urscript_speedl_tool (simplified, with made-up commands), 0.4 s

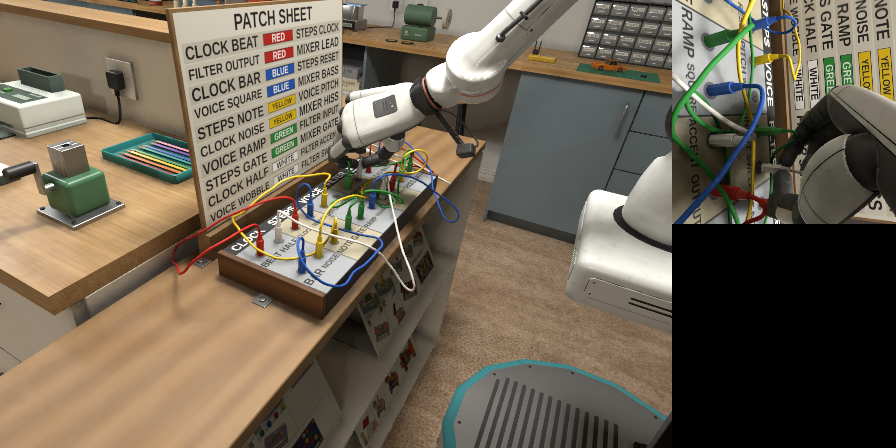R 64 353 824, -11 80 59, -98 -1 -18, 0, tips 25 52 155, 26 78 157, 9 62 100, -14 58 89, -30 56 81. Base. Camera 421, 3 51 86, 100 -6 0

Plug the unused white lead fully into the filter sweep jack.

speedl(in_tool([0.009, 0.002, 0.011, 0.00, 0.00, 0.00]), a=5)
rq_move(255)
set_thumb([0.000, 0.000, 0.000])
set_index([0.000, 0.000, 0.000])
set_middle([0.000, 0.000, 0.000])
set_ring([0.000, 0.000, 0.000])
set_little([0.000, 0.000, 0.000])
set_base([0.000, 0.000, 0.000])
